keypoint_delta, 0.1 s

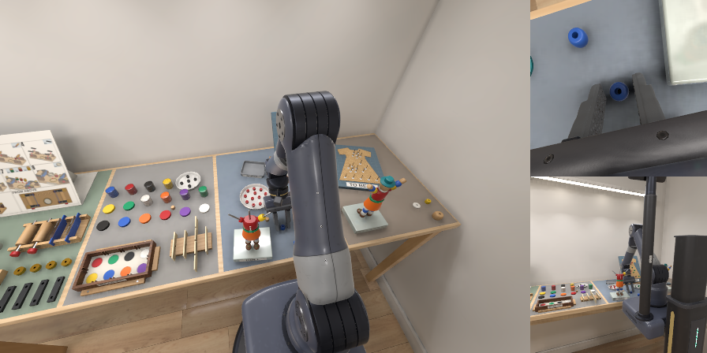R 65 682 371, 12 85 -52, -97 0 -24, 32. Base. Camera 700, 0 74 67, 100 0 0

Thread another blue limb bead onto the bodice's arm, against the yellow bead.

R500499499481500498519501506 B500500500
